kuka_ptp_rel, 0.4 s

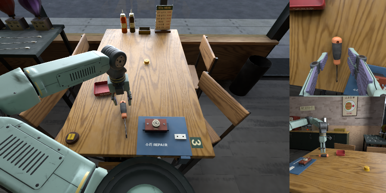R joints -74 105 94 118 78 80 -54, 641 109 78, 0 0 -100, 19 -98 0, 53. Torso joints 602. Base. Head 0 50. Camera 233 0 597, 64 0 -77, 0 -100 0

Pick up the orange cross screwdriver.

PTP_REL {A1 0.06, A2 -0.44, A3 0.88, A4 0.15, A5 0.81, A6 -0.58, A7 -0.13}
